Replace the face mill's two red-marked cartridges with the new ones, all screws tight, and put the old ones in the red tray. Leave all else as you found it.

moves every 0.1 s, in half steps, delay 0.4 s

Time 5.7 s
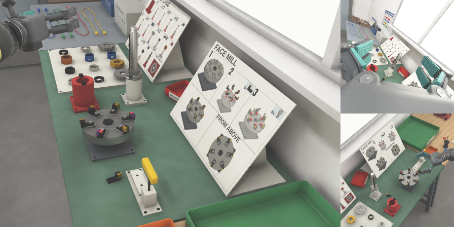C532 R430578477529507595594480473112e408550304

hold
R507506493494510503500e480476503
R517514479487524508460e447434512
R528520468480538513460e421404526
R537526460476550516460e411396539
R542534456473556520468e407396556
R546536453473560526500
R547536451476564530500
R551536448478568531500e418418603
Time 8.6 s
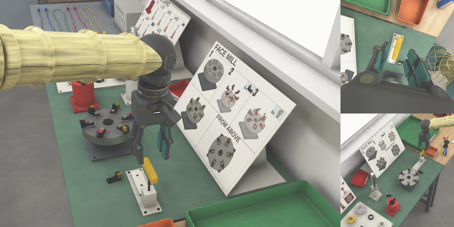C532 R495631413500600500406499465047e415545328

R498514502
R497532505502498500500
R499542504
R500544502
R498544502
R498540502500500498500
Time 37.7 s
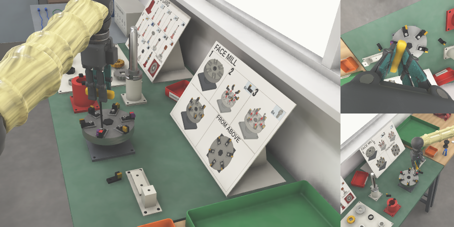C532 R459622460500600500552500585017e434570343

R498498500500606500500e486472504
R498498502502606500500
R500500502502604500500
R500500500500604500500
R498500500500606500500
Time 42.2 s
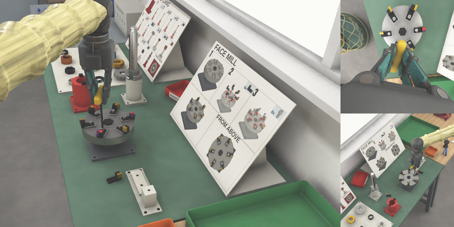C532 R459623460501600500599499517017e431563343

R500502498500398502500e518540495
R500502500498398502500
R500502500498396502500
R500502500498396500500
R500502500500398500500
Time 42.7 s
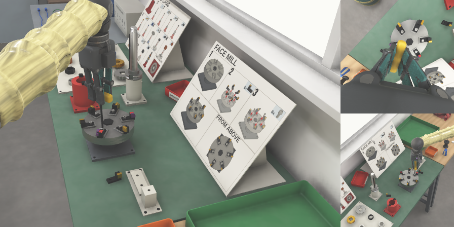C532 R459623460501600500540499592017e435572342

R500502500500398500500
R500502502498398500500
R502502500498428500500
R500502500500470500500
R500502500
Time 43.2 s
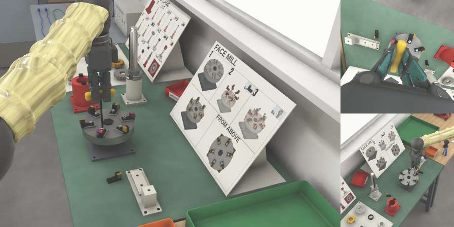C532 R459623460500600500438500579017e438579343

hold
hold
R500498500
R500490500
R503482504500522500500
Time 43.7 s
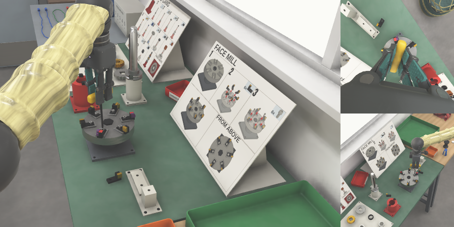C532 R459623460500600500422500563017e439581343

R503476508500552500500
R505478509500576500500e494478511
R508482511500594500500e492476513
R510488513500602500500e490472514
R510490513500604498500
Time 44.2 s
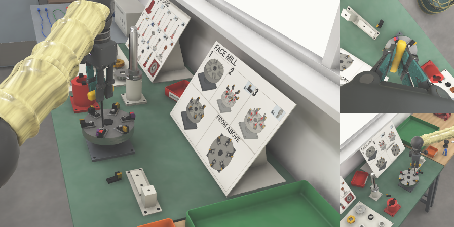C532 R460619461500600500442500581017e438579344

R508492513502604498500
R508494511502604500500
R510494511500604500500
R510494513500606500500
R508494515500606498500
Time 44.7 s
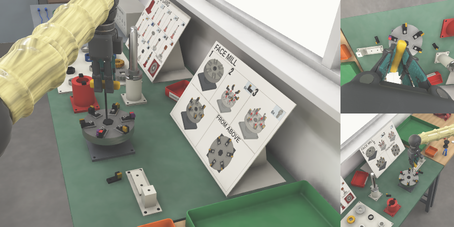C532 R462617464500600500525500597017e435571348

R508496513502604498500
R510498511502604500500
R508498511502604500500
R510496513500606500500
R508498513500606500500
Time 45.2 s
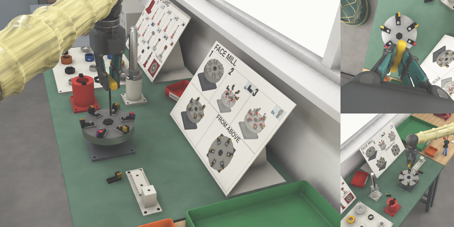C532 R465616468500600500598500521017e431562352

R508500513500608498500
R510500513500610498500
R510498513500610500500
R510500513500608500500
R510502513502608498500
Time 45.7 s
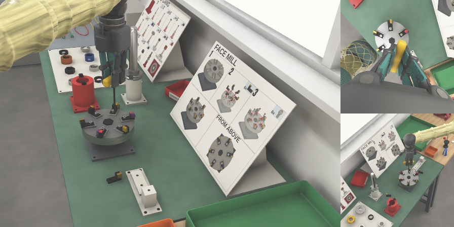C532 R468616471500600500575500434017e426553358

R508504511500610498500
R508504513500610500500
R510506513500608500500
R510508513500602498500
R508510511500592498500
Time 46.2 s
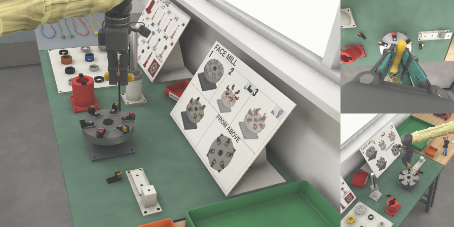C532 R470616474500600500480500402017e419544367

R505512507500572498500
R503516506500548500500
R502508502500524500500
hold
R498498500
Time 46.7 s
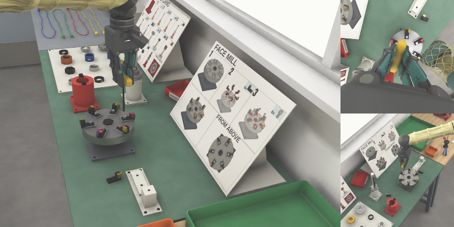C532 R473619477500600500411500455017e412538376

hold
hold
R500500500
R500506500
R500512500
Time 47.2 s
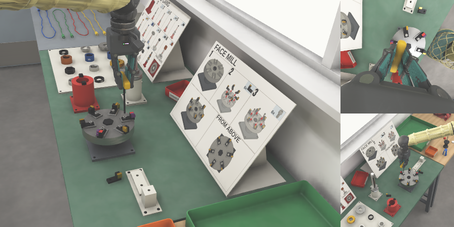C532 R473621477500600500407500464017e412537377

R500514500
R500510500
R498510500
R498510500
R500508500
hold
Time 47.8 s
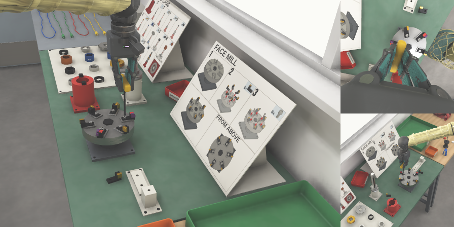C532 R473623477500600500407500464017e412538377

hold
R500504500500454500500
R500502500500408500500
R500502500500392502500
R500502500500390502500
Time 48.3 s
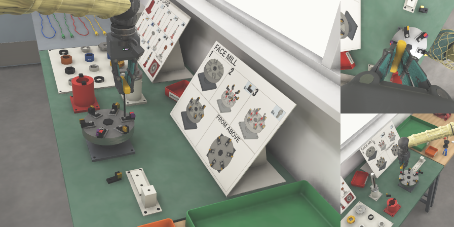C532 R473624477500600500408500460017e413538377

R500502502500388500500
R500502500502390502500
R500502500502390502500
R498502500500390502500
R498502502500392500500
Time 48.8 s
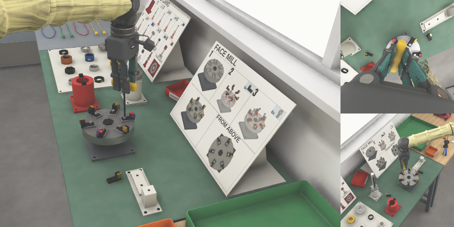C532 R473624478501600499477499403017e421548371

R498502502500394502500
R498502500500394502500
R498502500500394502500
R498502500500394502500
R500502500500394502500
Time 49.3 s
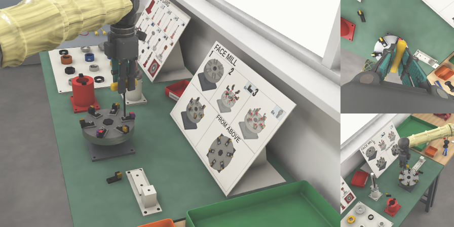C532 R473624478501600499571499430017e428558367

R498502500500394502500
R498502500500396502500
R498502498500396502500
R500502498500396502500
R500502500500394502500
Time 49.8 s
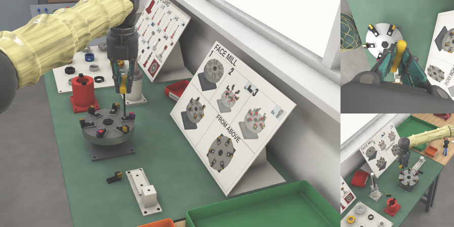C532 R473624478501600500595499532017e433567364

R500502500498394500500
R498502500498396500500
R500502500500396500500
R500502498500394500500
R500502500500394500500
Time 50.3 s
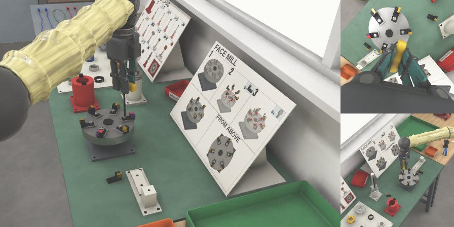C532 R473624477500600500534500594017e437574363

R500500500500410500500
R500496500
R500492500500502500500
R500488500500530500500
R498490500500550498500
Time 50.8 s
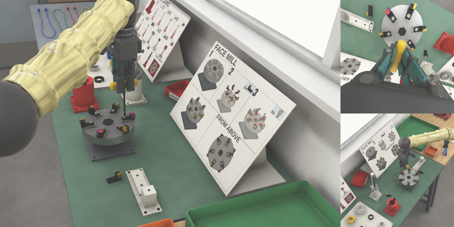C532 R473624477500600500443500582017e439580363

R498496500500572500500
R498498500500592500500
R500500502500600500500
R498498502500600500500
R498498500500598500500
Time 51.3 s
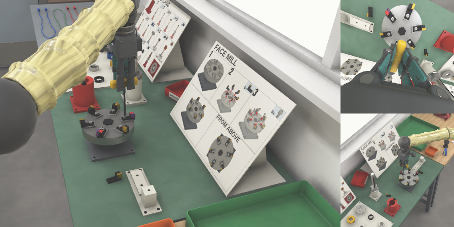C532 R473622477500600500483500599017e438577363

R498498500500600500500
R498498502500602500500
R498500502500604500500
R500498502502606498500
R500498500502606498500
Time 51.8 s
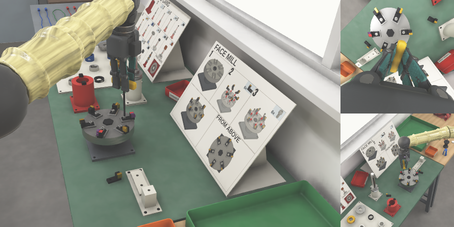C532 R473622477500600500564500577017e435570364

R500498500500604500500
R500500500500604500500
R500500502500606500500
R500498500500606500500
R500498500500604500500
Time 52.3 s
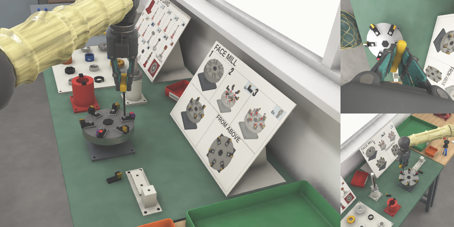C532 R473622477500600500599500487017e431563365

R500498500500604500500
R500498500500606498500
R500498500500606498500
R500498500500606500500
R500500498500608500500
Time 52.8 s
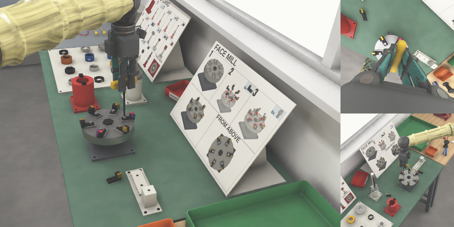C532 R473622478500600500542500409017e426554368

R500500498500608500500
R500498500500608498500
R500498500500610498500
R498498500500612500500
R498498498500604500500
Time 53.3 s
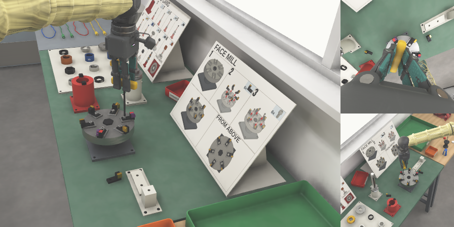C532 R473623477500600500443500418017e418544372

R500500500500564500500
hold
R500502500
hold
hold
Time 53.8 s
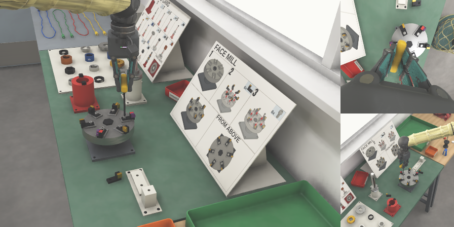C532 R473622477500600500400500495017e410536379

hold
R500502500
R500504500
R500506500
R500508500
